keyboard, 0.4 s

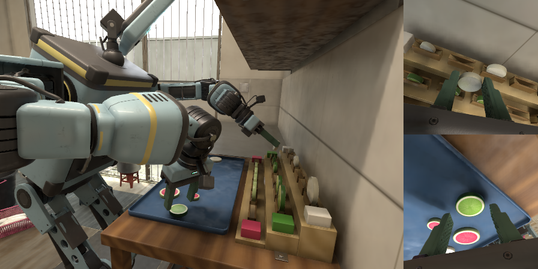R -47 270 482, -21 94 27, -77 1 -63, 57. L 257 168 709, 78 61 -17, -16 -7 -98, 35. Base. Camera 310, 1 21 98, 100 -3 0

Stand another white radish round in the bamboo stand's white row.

L> d51 f13 w5 i1 e5 l15 x2
